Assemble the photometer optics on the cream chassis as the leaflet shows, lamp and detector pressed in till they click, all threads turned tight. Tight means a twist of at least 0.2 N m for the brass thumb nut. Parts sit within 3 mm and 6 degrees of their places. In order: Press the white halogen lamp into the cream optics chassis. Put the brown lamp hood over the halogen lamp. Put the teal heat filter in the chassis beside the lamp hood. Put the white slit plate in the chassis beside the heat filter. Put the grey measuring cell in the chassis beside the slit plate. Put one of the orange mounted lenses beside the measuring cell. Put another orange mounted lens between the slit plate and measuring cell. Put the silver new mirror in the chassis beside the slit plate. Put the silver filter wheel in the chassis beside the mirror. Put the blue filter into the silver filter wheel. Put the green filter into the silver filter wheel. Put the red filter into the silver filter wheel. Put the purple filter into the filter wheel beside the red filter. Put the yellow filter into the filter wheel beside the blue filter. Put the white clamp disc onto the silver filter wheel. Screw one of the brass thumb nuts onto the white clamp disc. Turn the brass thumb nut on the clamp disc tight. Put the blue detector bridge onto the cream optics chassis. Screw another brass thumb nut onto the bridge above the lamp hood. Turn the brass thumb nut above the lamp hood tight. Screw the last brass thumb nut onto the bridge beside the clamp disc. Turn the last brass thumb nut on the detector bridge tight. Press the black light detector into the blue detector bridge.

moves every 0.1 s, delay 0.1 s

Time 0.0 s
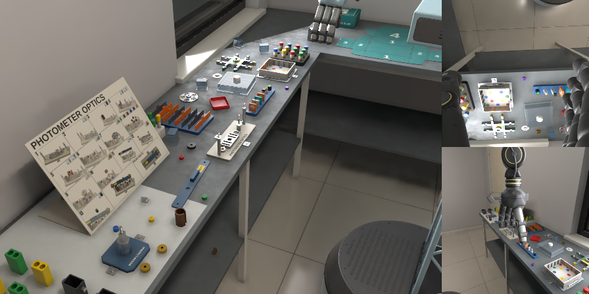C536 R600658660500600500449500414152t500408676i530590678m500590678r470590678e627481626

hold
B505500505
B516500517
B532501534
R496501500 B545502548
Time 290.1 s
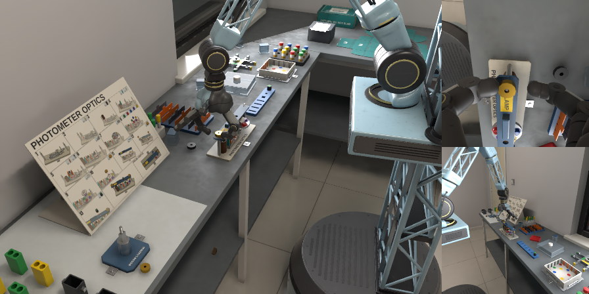C536 R488703545499600499409500542036t500467659i530625657m500526660r470624657e556540558

R524500484t500506498
R529499496t500502499
R514499513t500500501
R508500522
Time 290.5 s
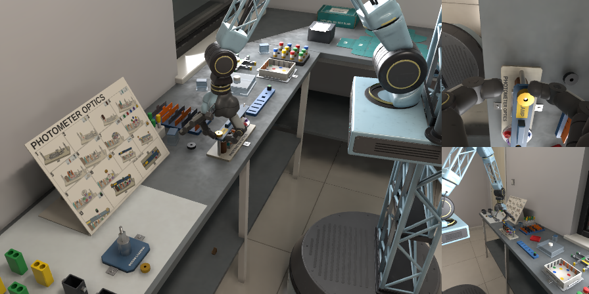C536 R494703541499600500409499542033t500472657i530625657m500528660r470624657e558538554

R516501523
R502500519t500499500m500496499
R476500517m500493499
R472501504
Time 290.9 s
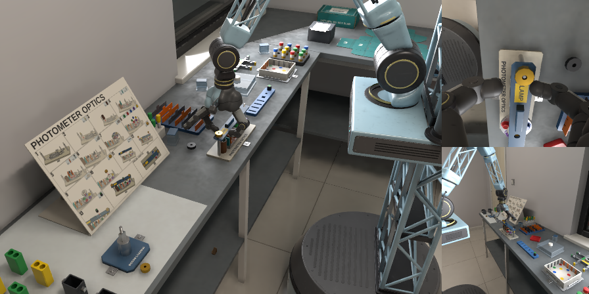C536 R495703550499600499409499542033t500471658i530625657m500528660r470624657e560537559

R488501488m500499500
R489499477m500501500
R481501477t500505499
R490500484t500506498
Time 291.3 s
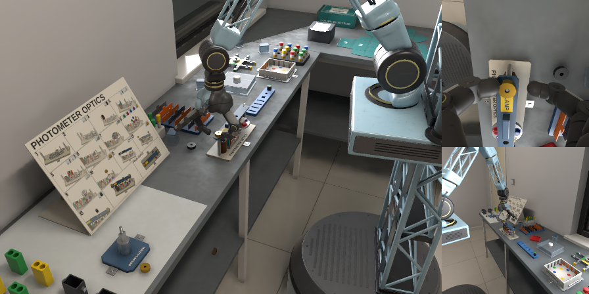C536 R488703545499600499409500542036t500467659i530625657m500526660r470624657e556540558

R509499490t500506498
R515499495t500502499
R507500498t500499500
hold
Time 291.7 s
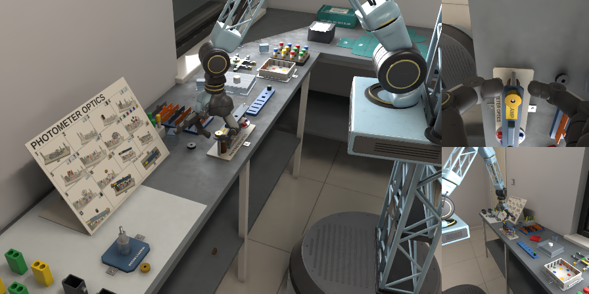C536 R490703541499600500409499542031t500472657i530625657m500527660r470624657e556540555

hold
R508499498
R514500499
R513500506
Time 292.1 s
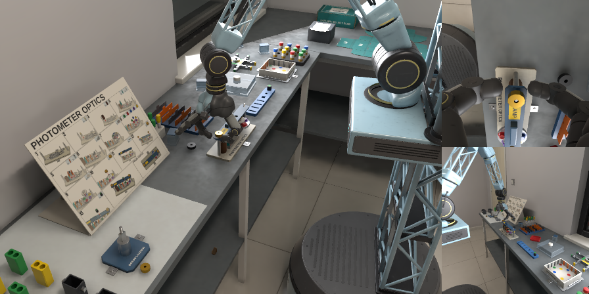C536 R492703541500600499409500542033t500471658i530625657m500527660r470624657e556539555

R510500516
R513500521
R517500521m500497499
R497500518m500494498
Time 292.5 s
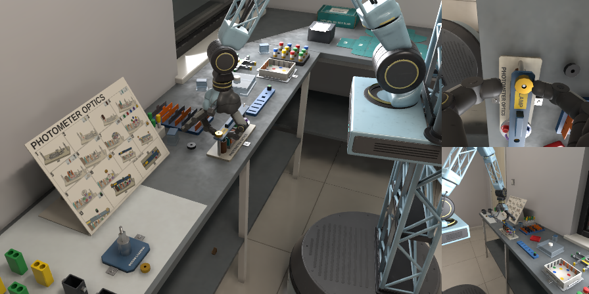C536 R497703547499600500409500542038t500471658i530625657m500532661r470624657e559537557

R473500514m500494498e487509512
R474501500m500498499
R489500486m500500501
R489499477
